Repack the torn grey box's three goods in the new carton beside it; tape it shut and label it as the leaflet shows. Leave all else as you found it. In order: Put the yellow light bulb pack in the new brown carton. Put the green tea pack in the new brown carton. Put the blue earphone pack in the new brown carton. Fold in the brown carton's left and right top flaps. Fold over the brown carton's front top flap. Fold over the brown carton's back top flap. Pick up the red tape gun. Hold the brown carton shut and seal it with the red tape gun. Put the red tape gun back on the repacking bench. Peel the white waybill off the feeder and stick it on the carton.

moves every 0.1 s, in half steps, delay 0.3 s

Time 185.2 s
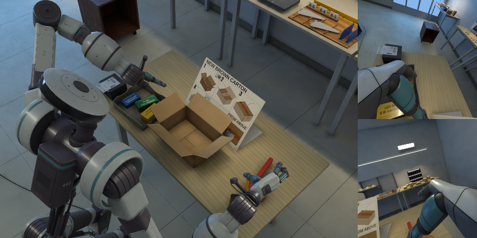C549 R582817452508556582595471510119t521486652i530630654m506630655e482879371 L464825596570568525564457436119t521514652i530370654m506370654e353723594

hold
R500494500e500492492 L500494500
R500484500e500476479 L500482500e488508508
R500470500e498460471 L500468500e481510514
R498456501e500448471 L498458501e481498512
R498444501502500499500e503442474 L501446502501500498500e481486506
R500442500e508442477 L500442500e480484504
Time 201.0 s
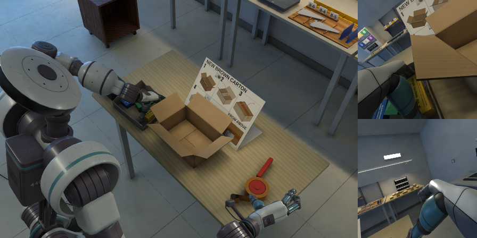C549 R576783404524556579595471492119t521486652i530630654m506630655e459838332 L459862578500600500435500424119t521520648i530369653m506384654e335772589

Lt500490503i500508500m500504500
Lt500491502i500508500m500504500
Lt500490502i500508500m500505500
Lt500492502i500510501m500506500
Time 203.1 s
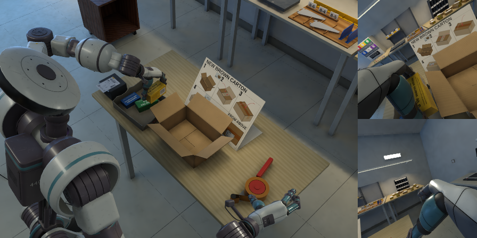C549 R576783404524556579595471492119t521486652i530630654m506630655e458838332 L467814572501600500431501427108t521512651i530384655m506384654e338756593

L582514437500506500500e605516495
L571536442500506500500e590528488
L552558458499506498500e561534487
L531580477499506498500e532540489
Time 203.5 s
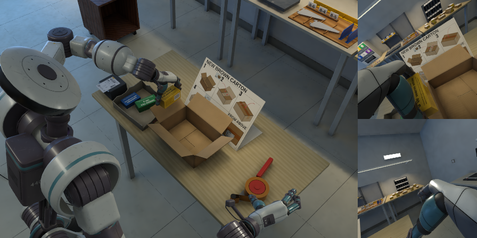C549 R577783404524556579595471492119t521486652i530630654m506630655e459838332 L486813558500600500428500430108t521512651i530384655m506384654e361757594

L514574490
L505550494499504498500
L501524498
Lt500492502m500505500
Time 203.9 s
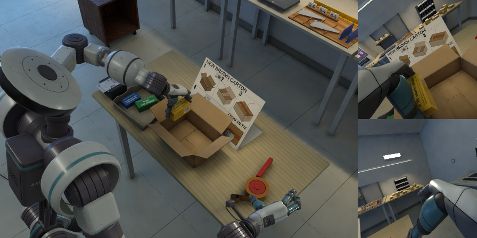C549 R577783404524556579595471492119t521486652i530630654m506630655e459838332 L496826550499600500425500434108t521512651i530384655m506384654e375764591

hold
hold
L496520501
L492544500
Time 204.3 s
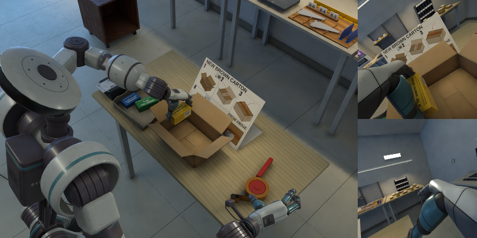C549 R576783404524556579595471492119t521486652i530630654m506630655e459838332 L496831549500600500424500435108t521512651i530384655m506384654e376768591

L492566500e496526493
L496574499e499530490
L499578498e501534489
L498580499e501538489
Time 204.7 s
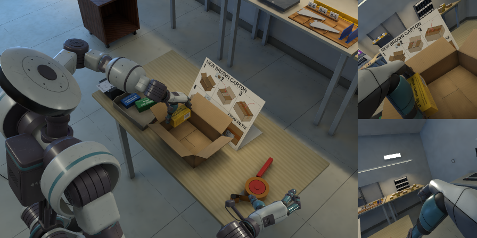C549 R576783404524556579595471492119t521486652i530630654m506630655e459838332 L495837549500600500424500435108t521513651i530384655m506384654e375770590

L500566500e501532489
L500552500e502524491
L498538501
L498530501
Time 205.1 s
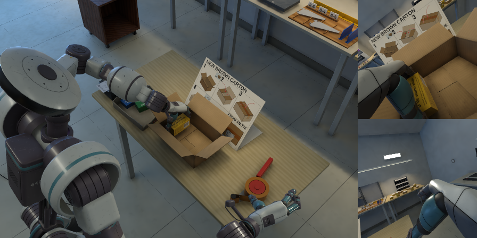C549 R577783404524556579595471492119t521486652i530630654m506630655e459838332 L495854549500600500424500435108t521513651i530384655m506384654e375777588

L500514500
hold
hold
Lt500494501i499507501m500503500
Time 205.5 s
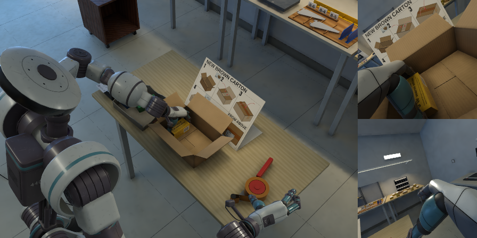C549 R576783404524556579595471492119t521486652i530630654m506630655e459838332 L495861549500600500424500435108t521513651i530384655m506384654e375782587

Lt500498500i500502500m500501500
Lt500501500i500499500m500499500
L500502500
Lt500502500
Lt500501500i500500501m500499500
Lt500502500i500498500m500497500
Lt500502500i500493500m500491500
Lt500502499i500493499m500488500
Lt501503498i500487496m500485498
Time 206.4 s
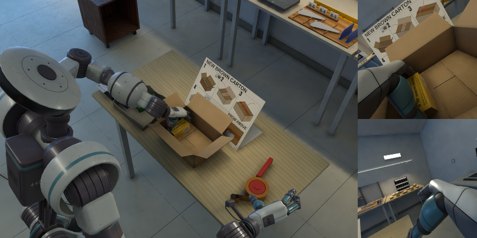C549 R576783404524556579595471492119t521486652i530630654m506630655e459838332 L495862549500600500424500435115t521516650i530380655m506381654e375782587

Li500489496m500487497
Li500486494m500490496
Lt500502499i500491496m500491497
Lt499502498i500500499
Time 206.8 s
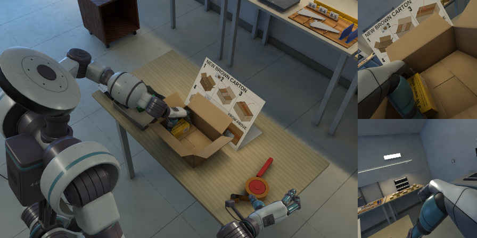C549 R576783404524556579595471492119t521486652i530630654m506630655e459838332 L495862549500600500424500435119t521520649i530368653m506369654e375782586

Lt498503498i500502501m499492498
L500500500502500499500i500501500
Lt499505498i500497499
Lt502502500i500501500m500498499
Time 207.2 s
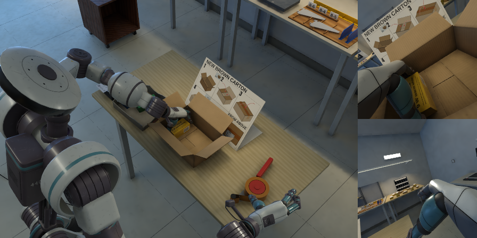C549 R576783404524556579595471492119t521486652i530630654m506630655e459838332 L495862549500600499424500435119t521517649i530365652m506366653e375782587

L500496500t502503499i500503501m500501500
L500480500t502498501i500507502m500502501
L500460500t501494502i500507502m500504501
L500434500t500493502i500506502e499468511
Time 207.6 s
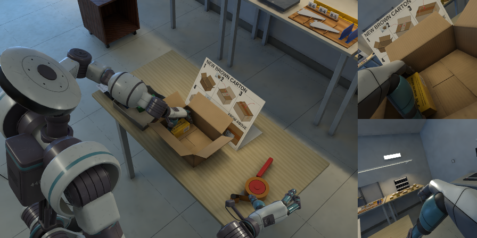C549 R577783404524556579595471492119t521486652i530630654m506630655e459838332 L495862549500600500424500435119t520517649i530365652m506366653e375782586

L501418502t500502500i500496498m500498499e499458513
L502408501i500494498e501454512
L502412499e503458512
L502430499e503466510
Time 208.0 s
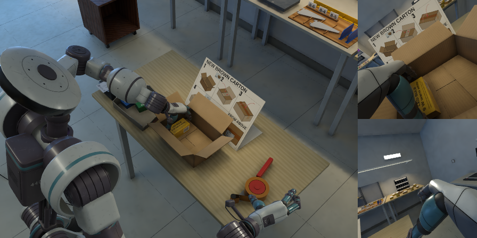C549 R576783404524556579595471492119t521486652i530630654m506630655e459838332 L495851549501600500424501435119t521511651i530373654m506370653e375779588

L500452500
L500474500
hold
hold
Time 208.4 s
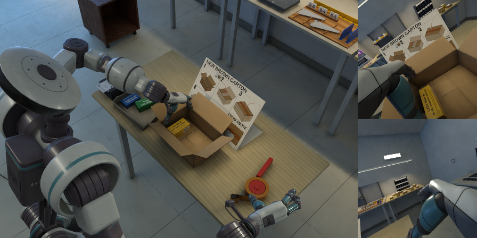C549 R576783404524556579595471492119t521486652i530630654m506630655e458838332 L495834549500600500424501435119t521517650i530367652m506366652e375770590

hold
L500488521500508500500t500499501i500502501m500501501
L499474546500518500500t500496502i500505502m500505502
L497462570500526500500t500492503i500509503m500508502
L495456585498532501500t500490502i500510502m500510501e437454514
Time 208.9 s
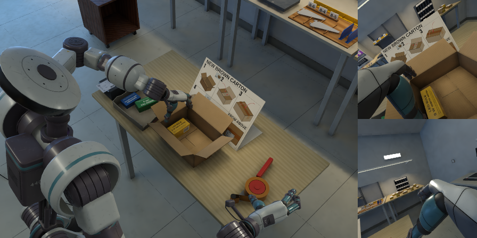C549 R576783404524556579595471492119t521486652i530630654m506630655e459838332 L495832549500600500424500435119t521517650i530367652m506366652e375768591

L495452591498536499500t500491501i500508501m500511500e437452512
L495452589499536498500i500508500m500511500e442458508
L492462579499536498500t500495500i500508500m500511500e452468506
L490464572499538498500t500493500i500510500m500511500
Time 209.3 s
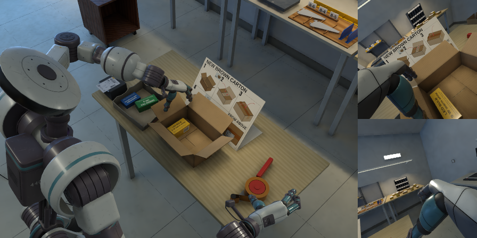C549 R576783404524556579595471492119t521486652i530630654m506630655e458838332 L494825562499600501414500450115t521510653i530375655m506374654e365761593

L485474565499538498500t500491500i500510500m500505500
L481480557499536498500i500505500m500505500
L478488546498536501500t500494500i500504500m500504500
L476494538500536500500t500498500i500501500m500501500
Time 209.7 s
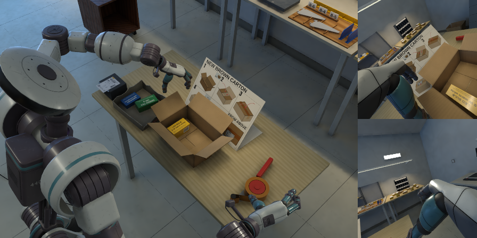C549 R576783404524556579595471492119t521486652i530630654m506630655e458838332 L493817580500600500403500476094t521502653i530386655m506388654e354754594

L475500534500536500500t500494501i500504500m500501500
L472502533500538500500t500498500i500501500m500501500
L472500533500538500500t500496500i500501500
L472502531500536500500t500492500i500504500m500503500e498504499
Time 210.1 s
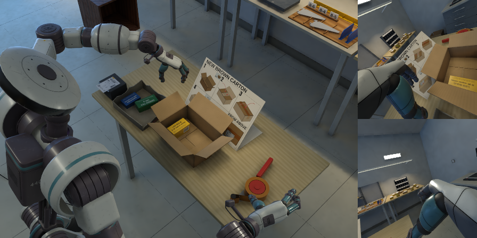C549 R576783404524556579595471492119t521486652i530630654m506630655e459838332 L487813591501600500400501507081t522494653i530393655m506393654e348753594

L471508529500536500500t500499500i500499500m499500500e502504499
L468514526501536502500
L462530519501538502500m500499500
L459538516500538500500t500502500
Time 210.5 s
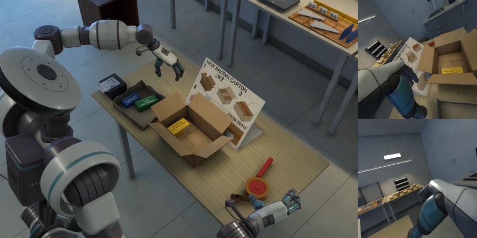C549 R576783404524556579595471492119t521486652i530630654m506630655e458838332 L482814597501600500405501531074t522489653i530395655m506394654e347754594

L451554510501536502500
L447566503501536502500
L443576498501536502500e490524495
L442584494499534502500e488522495
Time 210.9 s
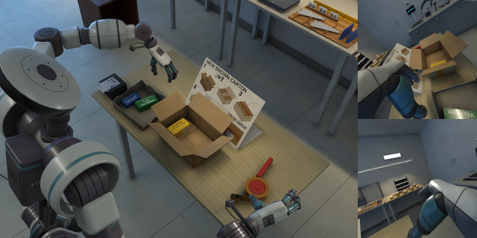C549 R577783404524556579595471492119t521486652i530630654m506630655e458838332 L474819602501600500417501556075t521489653i530394655m506394654e346757593

L443584491498532501500e488524495
L445580491500530500500
L458560493501524502500
L471544494501516502500
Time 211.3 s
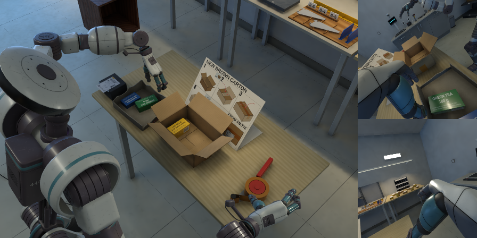C549 R576783404524556579595471492119t521486652i530630654m506630655e458838332 L462835602500600500435500576076t521490653i530394655m506394654e343763592

L486522496501508502500
hold
hold
L500500500500500500500
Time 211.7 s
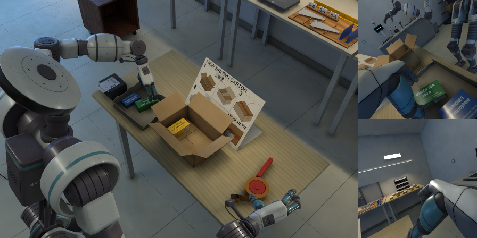C549 R576783404524556579595471492119t521486652i530630654m506630655e459838332 L453849600501600500450501587076t521490653i530394655m506394654e341768591

hold
L502504499
L505520494
L509540489
L507552490
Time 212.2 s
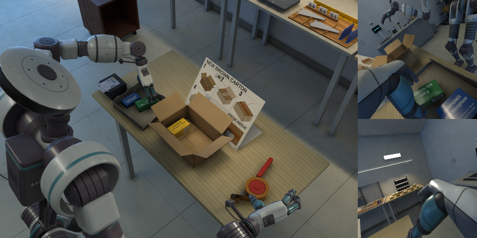C549 R576783404524556579595471492119t521486652i530630654m506630655e459838332 L452849600500600500451500587076t521490653i530394655m506394654e341768591

L505554494e513516496
L502546499
L502536499
L498524499
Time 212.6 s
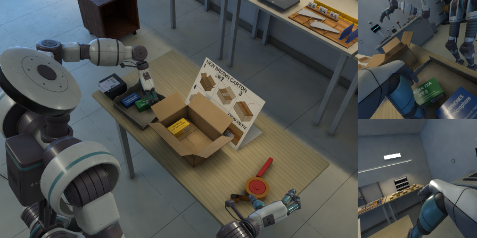C549 R576783404524556579595471492119t521486652i530630654m506630655e459838332 L454857598500600500451500587076t521490653i530394655m506394654e344771591

hold
L500498500
hold
Lt500498500i500502500m500502500
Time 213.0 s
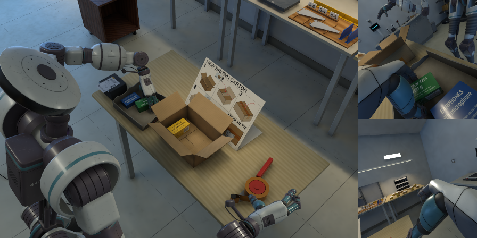C549 R576783404524556579595471492119t521486652i530630654m506630655e458838332 L454865598500600500451500587076t521490653i530394655m506394654e346774590

Lt500495500i500505500m500505500
Lt500491500i500508500m500508500
Lt500489500i500510500m500510500
Lt500489500i500511500m500511500
Lt500502500i500511500m500511500
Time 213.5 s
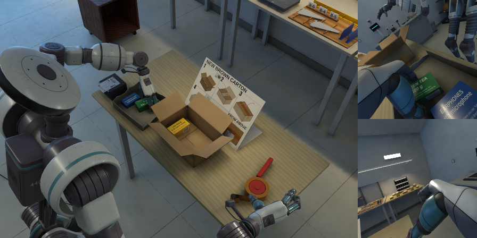C549 R576783404524556579595471492119t521486652i530630654m506630655e458838332 L454865598500600500451500587072t521488653i530396655m506396654e346774590

Lm500499500
Lt500495499i500501499m500499499
Lt501484498i500501499m500500499
Lt501480498i500504499m500504499
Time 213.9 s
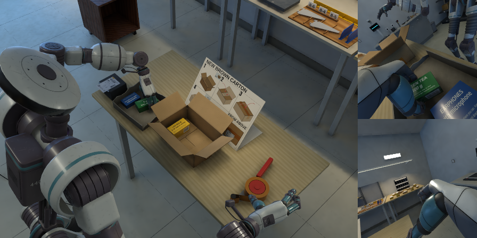C549 R576783404524556579595471492119t521486652i530630654m506630655e458838332 L454865598500600500451500587053t521480654i530407655m506407655e346774590

Lt501485498i500508499
Lt501486498i500511498m500507499
hold
hold
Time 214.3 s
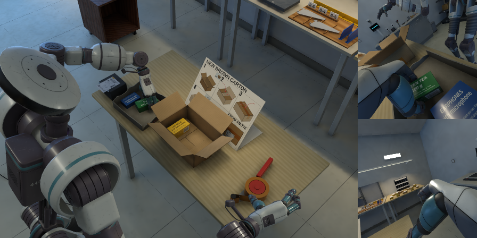C549 R576783404524556579595471492119t521486652i530630654m506630655e458838332 L454865598500600500451500587051t522478653i530407654m506406654e346774590

L500478500
L500454500
L502428499
L502412493e484462509
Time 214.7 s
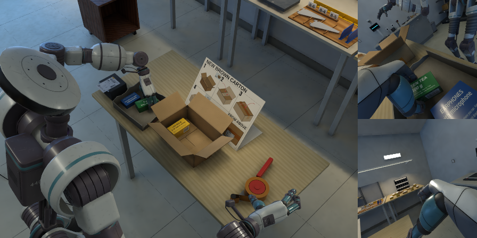C549 R577783404524556579595471492119t521486652i530630654m506630655e458838332 L454865598500600500451500587050t522478653i530408654m506407654e346774590

L505408476500498500500e481458507
L509412454e481466506
L515420435498498501500e487474504
L516430427498498501500e490478503
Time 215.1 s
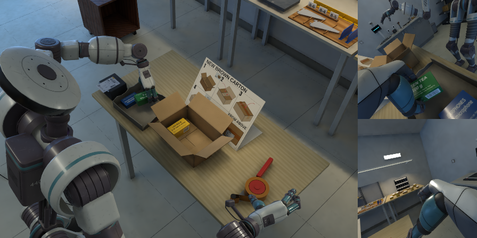C549 R576783404524556579595471492119t521486652i530630654m506630655e459838332 L454848597500600500451500587050t522478653i530408654m506407654e342768591

L519430424498496501500e494478502
L519432422e499480502
L522438419498498501500e506484505
L528444417500496500500e518486505
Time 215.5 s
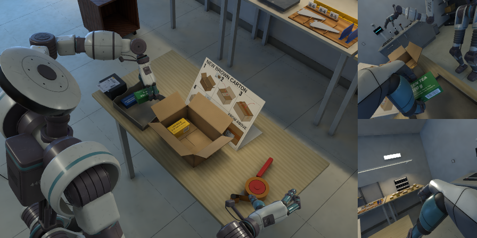C549 R576783404524556579595471492119t521486652i530630654m506630655e459838332 L457832583500600501449500586050t522478653i530408654m506407654e339762592

L538454414498496501500e526492505
L548462413498496499500e541494505
L557478415498494499500e554500505
L562488418500494500500e564504504
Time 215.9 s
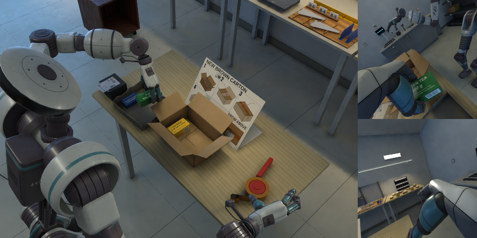C549 R576783404524556579595471492119t521486652i530630654m506630655e459838332 L462819565500600501447499585050t522478653i530408654m506407654e340758593

L566500420500494500500e573508502
L574508424498494499500t500485498i500510499e580510498
L579520435498494499500e584516494
L582532445499494498500e586520490
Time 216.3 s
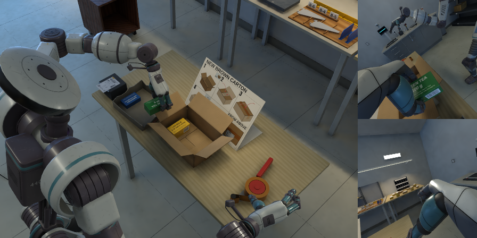C549 R576783404524556579595471492119t521486652i530630654m506630655e458838332 L475815547499600501443499582050t522478653i530408654m506407654e352758594

L583542457499494498500e585526486
L584548467499496498500e584528480
L582554474499496498500e579530477
L575550480501496498500
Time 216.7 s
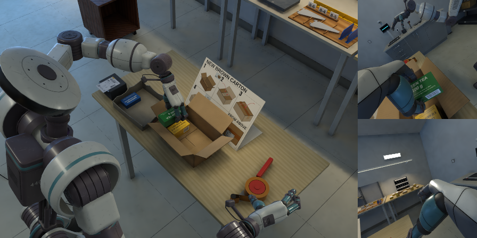C549 R576783404524556579595471492119t521486652i530630654m506630655e459838332 L492820533499600500440500580050t522478653i530408655m506407654e371761593

L559542487
L541528492501498498500
L520514498
L504506499
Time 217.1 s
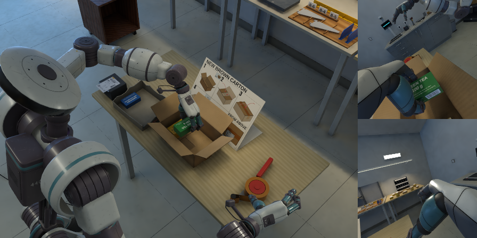C549 R577783404524556579595471492119t521486652i530630654m506630655e459838332 L510831527499600500437500578050t521478653i530408655m506407654e391768587

hold
hold
L495520506
L492542509
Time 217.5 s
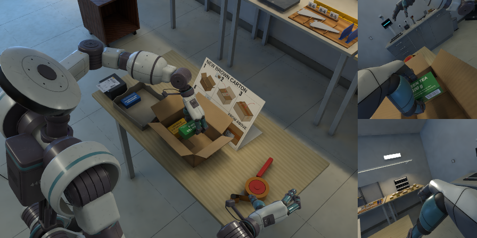C549 R576783404524556579595471492119t521486652i530630654m506630655e459838332 L513833527500600500437500577050t521478653i530408655m506407654e394769586

L492564509e494526495
L495572506500498500500e500528492
L498578501e501536489
L500576500e502536487
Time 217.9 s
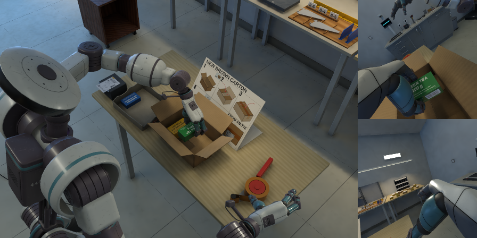C549 R577783404524556579595471492119t521486652i530630654m506630655e458838332 L512839528501600500437500577050t521478653i530408655m506407654e392771586

L499566498e503532489
L500550500e504524491
L498540499
L500526500
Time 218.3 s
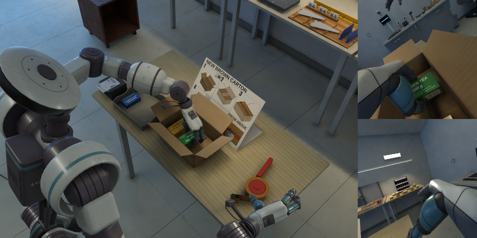C549 R577783404524556579595471492119t521486652i530630654m506630655e458838332 L512856528500600500436500577050t521478653i530408655m506407654e392779583

L500516500
hold
hold
hold
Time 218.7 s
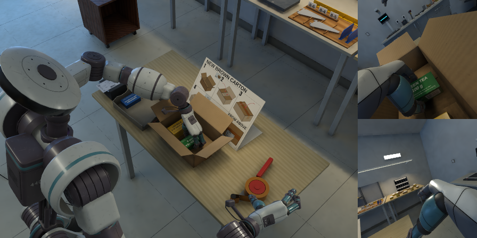C549 R576783404524556579595471492119t521486652i530630654m506630655e459838332 L512864528500600500436500577050t521478653i530408655m506407654e393783582

Lt500492499i500505499m500503499
Lt500499500i500500501m500501500
Lt500501500i500499500m500499500
hold
Lt500501500i500499500m500499500
Li500499500m500499500
Lt500504500i500495500m500495500
Lt500507500i500492500m500493500
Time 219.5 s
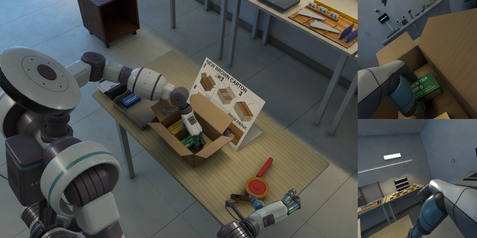C549 R576783404524556579595471492119t521486652i530630654m506630655e459838332 L512864528501600500436500577054t521480653i530406655m506406654e393784582

Lt500506500
Lt500502500
hold
hold
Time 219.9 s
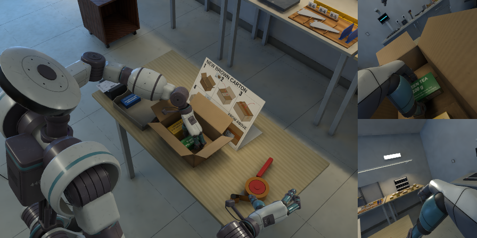C549 R576783404524556579595471492119t521486652i530630654m506630655e459838332 L512864528500600500436500577062t521484653i530402655m506401654e393784582

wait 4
L500490500
L500470500
L501442502
L501420502e498458515
L500406500e499448517
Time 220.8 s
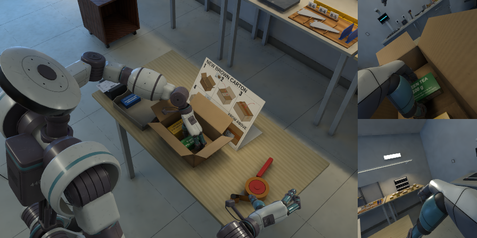C549 R577783404524556579595471492119t521486652i530630654m506630655e459838332 L512863528500600500436500577068t521486653i530398655m506398654e393783582

L500396500e500448515
L499396498e500452515
L502396499e501452512
L502412499e503460510
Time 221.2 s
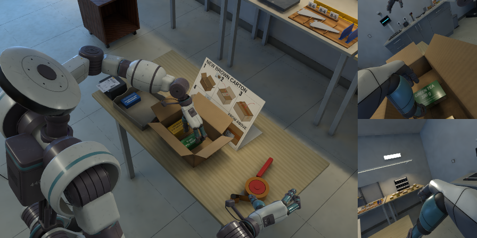C549 R576783404524556579595471492119t521486652i530630654m506630655e459838332 L512847528501600500436500577068t521486653i530398655m506398654e392775585

L502432499e504468505
L500466500e503484503
L501484502
hold
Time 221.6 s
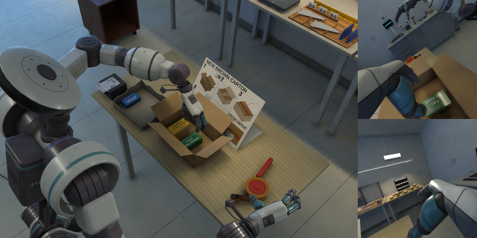C549 R576783404524556579595471492119t521486652i530630654m506630655e459838332 L512825528501600500436500577068t521486653i530398655m506398654e392765588

L500500500
hold
Li500499500
Lt500506501i500492501m500495501
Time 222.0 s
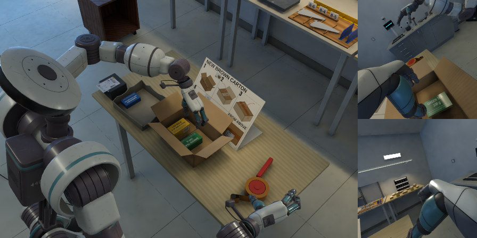C549 R577783404524556579595471492119t521486652i530630654m506630655e459838332 L512821528500600500436500577068t521486653i530398655m506398654e392763588

Lt500516501i500484501m500486501
Lt500523499i500477498m500477500
Lt500519498i500484498m500477499
Lt500513498
Li500496499
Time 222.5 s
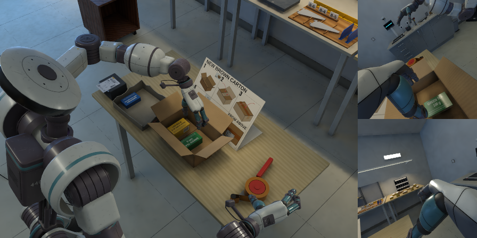C549 R576783404524556579595471492119t521486652i530630654m506630655e459838332 L512821528500600500436500577097t521501654i530382656m506385656e392763588

Li500497499
hold
L490500509500496500500t500495502i500503501m500504500
L476500524500488500500i500505502m500501500
